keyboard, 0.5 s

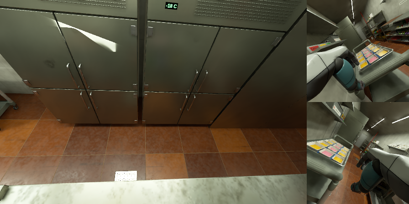R -3208 906 872, 42 91 0, 91 -42 1, 65, tips 21 15 153, 30 101 154, 6 101 154. L -3234 907 1209, 42 91 2, -91 42 -2, 66, tips 21 -15 154, 30 -101 155, 6 -101 155. Base. Camera 1108, 7 75 65, 100 -9 0

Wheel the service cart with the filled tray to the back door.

B -11 14 -1.1
